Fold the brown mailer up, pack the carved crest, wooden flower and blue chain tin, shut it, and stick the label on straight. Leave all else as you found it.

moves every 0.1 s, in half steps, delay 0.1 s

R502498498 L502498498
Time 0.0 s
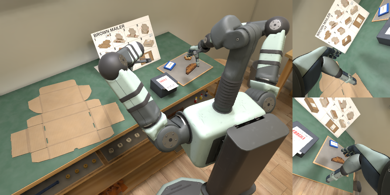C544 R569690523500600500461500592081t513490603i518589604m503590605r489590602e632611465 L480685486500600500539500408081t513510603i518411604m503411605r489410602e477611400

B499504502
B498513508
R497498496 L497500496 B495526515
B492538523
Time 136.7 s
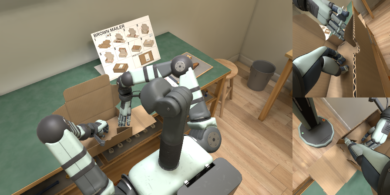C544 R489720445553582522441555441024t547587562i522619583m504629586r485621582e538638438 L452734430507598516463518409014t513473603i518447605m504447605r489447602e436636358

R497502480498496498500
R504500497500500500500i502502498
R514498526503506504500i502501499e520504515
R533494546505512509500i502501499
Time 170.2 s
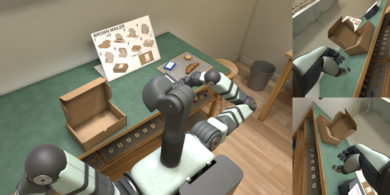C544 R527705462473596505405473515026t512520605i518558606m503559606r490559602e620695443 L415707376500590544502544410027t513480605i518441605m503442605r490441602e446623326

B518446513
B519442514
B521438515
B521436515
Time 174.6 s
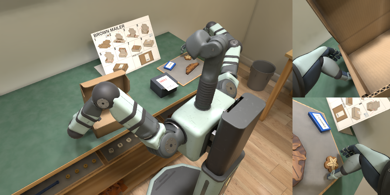C544 R577727595500600500407500536077t512495605i518584605m503584606r489584602e622671525 L429725441519593532555517418064t512498605i518422606m503422605r489421603e470634392

L484444442496514515500t500503499i500499499m500502500r500501500
L494434442494516517500t499506499i500499499m500503500r500502500
L494438446496516517500t499508499i500499499m500505500r500504500
L495462466497510510500t500497500m500505500r500508500
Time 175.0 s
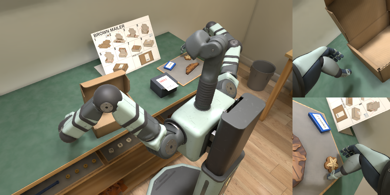C544 R577727595500600500407500536077t512495605i518584605m503584606r489584602e622671525 L424715429513595529546520414051t513490605i518427606m503427605r489425603e474631385

L498488486t500496500i500505500m500505500r500504500
Lt500496500i500505500m500504500r500505500
Lt501489499i500507500r500504500
Lt500500499i500501500m500501500r500501500
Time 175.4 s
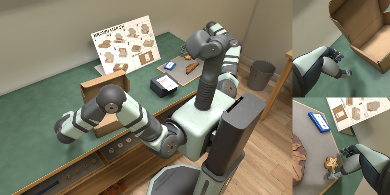C544 R577727595500600500407500536077t512495605i518584605m503584606r489584602e622671525 L423710425510596527542521411044t513488605i517432605m503433605r490431603e476629382

Lt500498500i500502500m500501500r500502500
L501498496t499504500i500499500
R501496496 L503498493
hold
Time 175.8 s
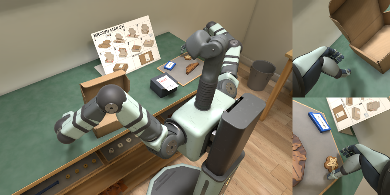C544 R577727595500600500407500536077t512495605i518584605m503584606r489584602e622671525 L424710425510596527542521411038t513485604i517435605m503434605r490434603e476629382

L501498496
hold
R500498498
hold
R501502496
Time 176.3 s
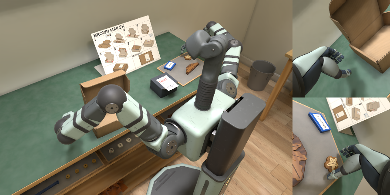C544 R577726595500600500407500536077t512495605i518584605m503584606r489584602e622671525 L424710424510596527542521411040t512487604i517434605m503435605r490435603e476629382

R503508493
R503508493
R503508493
R503508493
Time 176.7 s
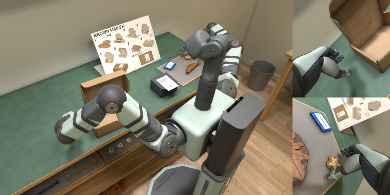C544 R578728594500600500407500536077t512495605i518584605m503584606r489584602e623672525 L424710424510596527542521411040t512487604i517434605m503435605r490435603e476629382

R503510495
R502510498
R502510498
R502510498
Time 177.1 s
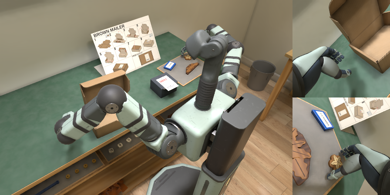C544 R578731594500600500407500536077t512495605i518584605m503584606r489584602e624673524 L424710424510596527542521411040t512487604i517434605m503435605r490435603e476629382

R502510498
R500510498
R499510496
R499510496
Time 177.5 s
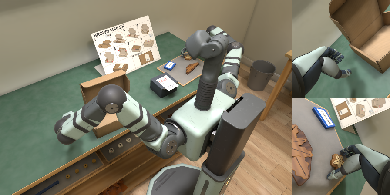C544 R578733594500600500407500536077t512495605i518584605m503584606r489584602e625674525 L424710424510596527542521411040t512487604i517434605m503435605r490435603e476629382

R500498498
R502496498
hold
hold
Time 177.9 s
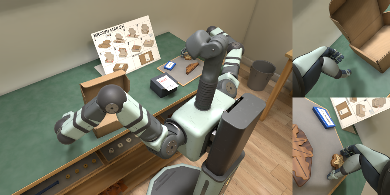C544 R578733594500600500407500536077t512495605i518584605m503584606r489584602e625675524 L424710424510596527542521411040t512487604i517434605m503435605r490435603e476629382

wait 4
R502496498t500501500i500497501m500499500r500499500
Rt500504500i500494501m500496500r500496500
Ri500494500
R500498498t500503500i500497500m500496500r500496500
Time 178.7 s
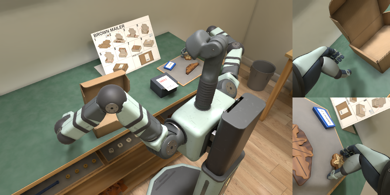C544 R578733594500600500407500536074t512496605i518581606m503583606r489583602e625675524 L424710424510596527542521411040t512487604i517434605m503435605r490435603e476629382

Rt500503500i500498500m500496500r500496500
Rt500503500i500496500m500496500r500496500
Rt500503500i500497500m500495500r500496500
Rt500503500i500497500m500495500r500496500
Rt500503500i500497500m500495500r500496500
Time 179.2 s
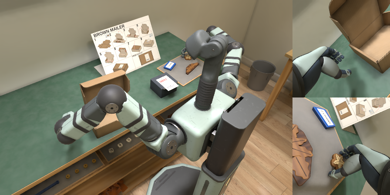C544 R578733594500600500407500536062t512501605i518575606m503576606r489577602e625674524 L424710424510596527542521411040t512487604i517434605m503435605r490435603e476629382

Rm500495500r500496500
Rt500503500i500497500m500495500r500495500
Ri500497500m500495500r500495500
Rt500503500i500496500m500495500r500495500
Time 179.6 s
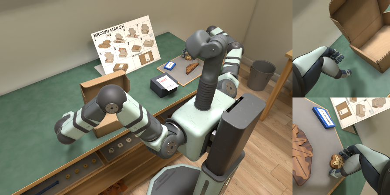C544 R578733594500600500407500536055t512504605i517572606m503571606r490572602e625674524 L424710424510596527542521411040t512487604i517434605m503435605r490435603e476629382

Rm500494500r500495500
Rt500503500i500496500m500494500r500495500
Rt500498500i500495500m500500499r500495500
Rr500495500
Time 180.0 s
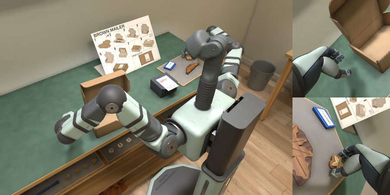C544 R578733594500600500407500536049t513506605i517568606m503566606r490566602e625675524 L424710424510596527542521411040t512487604i517434605m503435605r490435603e476629382

Ri500495500r500495500
Rt500504500i500497499m500498500r500497500
Rt501519498i500490498m500494499
Rt502532495i500484496m500491498
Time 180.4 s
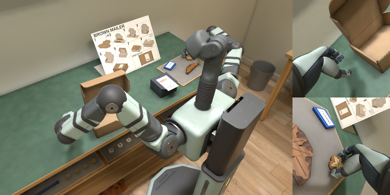C544 R578733594500600500407500536049t512504605i517564606m503566605r490560602e625675524 L424710424510596527542521411040t512487604i517434605m503435605r490435603e476629382

Rt503535493i500482496m500490498
Rt503535492i499479494m501487497r500499500
Ri498478494m501485497r500496500
Rm501484496
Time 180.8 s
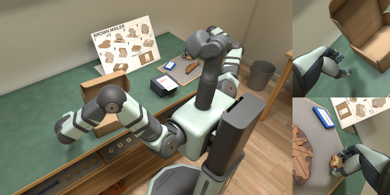C544 R578733594500600500407500536043t513509605i519563605m502566605r490560602e625675524 L424710424510596527542521411040t512487604i517434605m503435605r490435603e476629382

hold
Rt502534491r500495498
R499494496
R496470488
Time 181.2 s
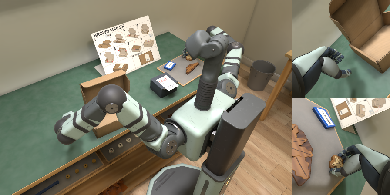C544 R578733594500600500407500536043t513508605i518562605m502564605r489557602e625674524 L424710424510596527542521411040t512487604i517434605m503435605r490435603e476629382

R488446475500498502500t501532492i499481495m502487496r500498500
R473442451t500525496i499485497m502489497r500499500
R459448427500496500500
R449454412500494500500t500527495i499484496m502489497r501498500
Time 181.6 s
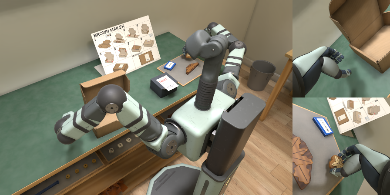C544 R575725589500600500407499536043t513508605i518562605m502564605r489556602e628672522 L424710424510596527542521411040t512487604i517434605m503435605r490435603e476629382

R446456405498494500500t500531493i499482495m502488496
R446460405498494500500t501535492i499480494m502487496r501497499
R444460405500494500500t501536491m502486496r500498499
R444458403500494500500
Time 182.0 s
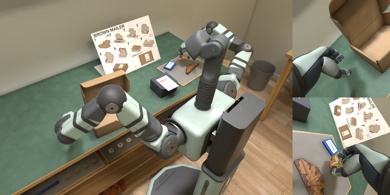C544 R564716570500600500405500532043t513507605i518562605m502564605r490556602e635673519 L424710424510596527542521411040t512487604i517434605m503435605r490435603e476629382

R446460405498494500500r500497499
R446462403498494500500
R446468403498494500500
R443478401500492500500
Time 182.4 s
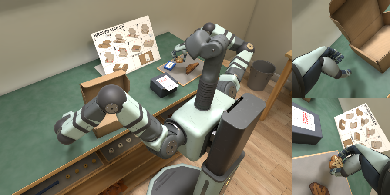C544 R553708550500600500404500528043t512507605i519562605m503564606r489556602e635670518 L424710424510596527542521411040t512487604i517434605m503435605r490435603e476629382

R441488399500492500500e475472506
R443496401498494500500
R443500399498494500500
R443500399498494500500
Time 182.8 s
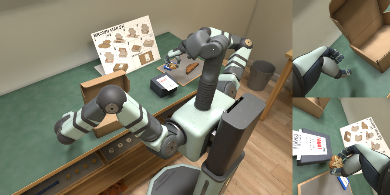C544 R540705529500600501403500523043t512507605i519562605m503564606r489556602e630663518 L424710424510596527542521411040t512487604i517434605m503435605r490435603e476629382

R443498399498494500500
R443498397498494502500
R443500399500494502500
R443504401500494500500e414448490
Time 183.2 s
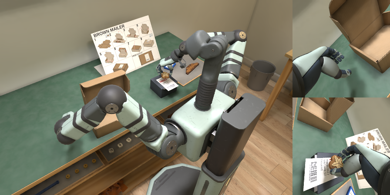C544 R528705508500600500402500519043t512507605i519562605m503564606r489556602e618652518 L424710424510596527542521411040t512487604i517434605m503435605r490435603e476629382

R443506399498494500500e405450485
R443514401498494500500e400454478
R444522405500492502500
R439524410500484502500
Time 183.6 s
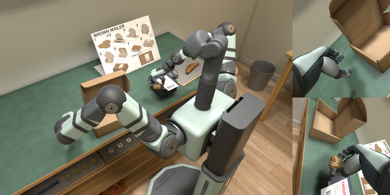C544 R516706487500600500401500515043t512507605i519562605m503564606r489556602e598640514 L424710424510596527542521411040t512487604i517434605m503435605r490435603e476629382

R430518419498476500500t502533493i498482495m501487496r500498500
R417512429498466500500t502526495i498485496m501489496r500499500
R408506436498456502500t502529494i498483496m501488496
R407508443500454502500t502533493i498482495m502487496e411532488
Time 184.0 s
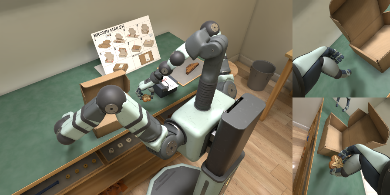C544 R500711469501600500400501498043t512507605i518562605m503564605r489556602e577637507 L424710424510596527542521412040t512487604i517434605m503435605r490435603e476629382

R409518446500458502500t502537491i499480494m502486495r501498500
R423540454498466502500t502533493i499482495m502487496
R445560467498478502500t502535492i499481495
R471574484500488502500t502536491i498480494m501486495r500499500
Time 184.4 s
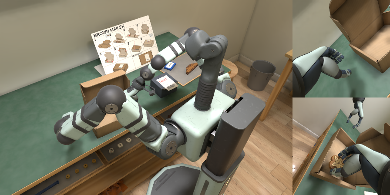C544 R481716457501600500405500468043t513507605i519561605m503564605r490556602e558644503 L423710424510596527542521411040t512487604i517434605m503435605r490435603e477629382

R491578495r500500499
R500566500t502533493i498482495m501487496
R502546502t501526496i498486497m501489497
R504522499r500499500
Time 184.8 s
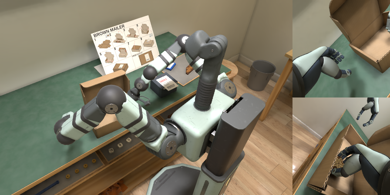C544 R477731455500600500407500463043t513507605i518562605m503564605r490556602e549652503 L424710424510596527542521411040t512487604i517434605m503435605r490435603e477629382

R504506499
Ri499485496
hold
hold
hold
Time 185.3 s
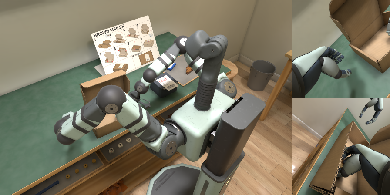C544 R477734455500600500407500463043t512507605i518561605m503564605r490556602e548654503 L424710424510596527542521411040t512487604i517434605m503435605r490435603e477629382

R504500501
R505500503
hold
hold
hold
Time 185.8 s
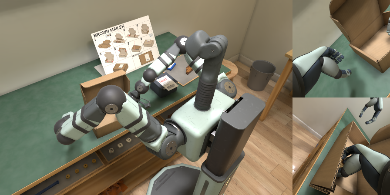C544 R477734455500600500407500463045t513506605i518562606m503564605r490556602e549654503 L424710424510596527542521411040t512487604i517434605m503435605r490435603e477629382

Rt501514499i499493499m501494499
Rt500501500i500499500m500499500
Rt500499500i500501500m500501500r500501500
hold
Rt499500500i500501500m500501500r500502500
Rt500499500i500501500m500501500r500502500
Rt500496500i500505500m500505500r500506500
Rt500494500i499513500m500510500r500511500
Rt500497500i499511500r500512500
Rt500501500m501507500r500512500
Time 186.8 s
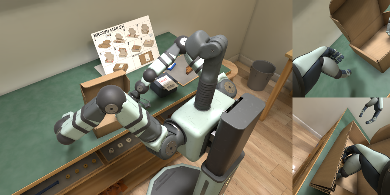C544 R477734455500600500407500463055t512501605i518568606m503569605r490562602e549654503 L424710424510596527542521411040t512487604i517434605m503435605r490435603e477629382

R502484500t500501500i500504500m501506500r500511500
R504454501500502500500t500497500i500506500m501506500r500511500e514482500
R507428503500508500500t500492500i500509500m500508500r500511500
R513414504500514500500t500490499i500509500m500509500r500511500
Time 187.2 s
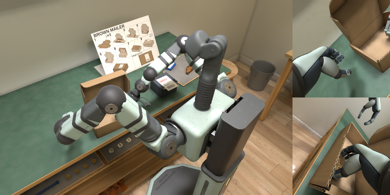C544 R477730456500600500407500464065t512500605i518577606m504578606r490577602e550652503 L423710424510596527542521411040t512487604i517434605m503435605r490435603e477629382

R524416511500516500500t500490497i500510498m500511499r500512499
R540430523500514500500t500490495i500510496m500511497r500512497
R561454534500510500500t500488494i500510494m500511495r500511495
R579474543t500491495i500510494m500508495r500508495
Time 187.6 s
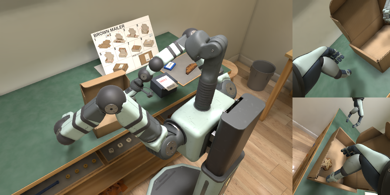C544 R481714458500600500404500474081t512488602i518589604m504590605r489591602e559642503 L424710424510596527542521412040t512487604i517434605m503435605r490435603e477629382

R588488548500502500500t500496498m500505497r500505497e586502548
R592494549500502500500i500504498
R579492561500496500500
R562486582500486500500
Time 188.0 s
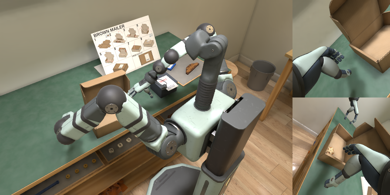C544 R499710468499600500403499476081t512481598i518598599m504598600r489599597e578641512 L424710424510596527542521411040t512487604i517434605m503435605r490435603e477629382

R549484600500478498500
R544484607500476498500
R544486607500474500500
R543490603500474500500e553534517
